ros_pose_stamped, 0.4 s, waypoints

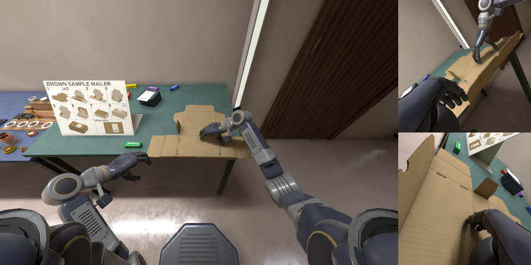R 562 -68 795, 4 2 -100, 37 93 3, 96, tips 15 -13 122, 21 106 124, 4 108 125, -13 107 122, -28 104 102. L 351 229 872, 21 -24 -95, -82 49 -31, 52, tips 15 -13 124, 21 -80 126, 4 -80 125, -12 -81 122, -27 -83 109. Base. Head 0 49. Camera 107 0 1382, 66 0 -75, 0 -100 0
right_pose: {position: {x: 0.5619, y: -0.0675, z: 0.7946}, orientation: {x: 0.188, y: 0.982, z: 0.012, w: 0.019}}
right_gripper: {position: 0.0960}
right_thumb: {thumb_x: 0.0153, thumb_y: -0.0129, thumb_z: 0.1221}
right_index: {index_x: 0.0211, index_y: 0.1057, index_z: 0.1239}
right_middle: {middle_x: 0.0036, middle_y: 0.1077, middle_z: 0.1250}
right_ring: {ring_x: -0.0126, ring_y: 0.1067, ring_z: 0.1216}
right_little: {little_x: -0.0282, little_y: 0.1041, little_z: 0.1020}
left_pose: {position: {x: 0.3509, y: 0.2295, z: 0.8722}, orientation: {x: -0.481, y: 0.861, z: -0.161, w: 0.034}}
left_gripper: {position: 0.0519}
left_thumb: {thumb_x: 0.0146, thumb_y: -0.0133, thumb_z: 0.1244}
left_index: {index_x: 0.0209, index_y: -0.0803, index_z: 0.1255}
left_middle: {middle_x: 0.0041, middle_y: -0.0802, middle_z: 0.1252}
left_ring: {ring_x: -0.0124, ring_y: -0.0812, ring_z: 0.1217}
left_little: {little_x: -0.0273, little_y: -0.0828, little_z: 0.1093}
base: {forward: 0.0000, left: 0.0000, turn_left: 0.000}
head: {pan: -0.001, tilt: 0.850}

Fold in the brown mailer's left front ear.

right_pose: {position: {x: 0.5588, y: -0.0673, z: 0.7787}, orientation: {x: 0.187, y: 0.982, z: 0.010, w: 0.010}}
right_gripper: {position: 0.0890}
right_thumb: {thumb_x: 0.0129, thumb_y: -0.0073, thumb_z: 0.1231}
right_middle: {middle_x: 0.0057, middle_y: 0.1031, middle_z: 0.1270}
right_ring: {ring_x: -0.0125, ring_y: 0.1067, ring_z: 0.1216}
right_little: {little_x: -0.0282, little_y: 0.1043, little_z: 0.1022}
left_pose: {position: {x: 0.3529, y: 0.2295, z: 0.8622}, orientation: {x: -0.481, y: 0.861, z: -0.162, w: 0.033}}
left_gripper: {position: 0.0609}
left_thumb: {thumb_x: 0.0146, thumb_y: -0.0058, thumb_z: 0.1244}
left_index: {index_x: 0.0210, index_y: -0.0878, index_z: 0.1255}
left_middle: {middle_x: 0.0041, middle_y: -0.0877, middle_z: 0.1252}
left_ring: {ring_x: -0.0124, ring_y: -0.0882, ring_z: 0.1217}
left_little: {little_x: -0.0273, little_y: -0.0898, little_z: 0.1083}
base: {forward: 0.0004, left: 0.0000, turn_left: 0.000}
head: {pan: -0.003, tilt: 0.849}
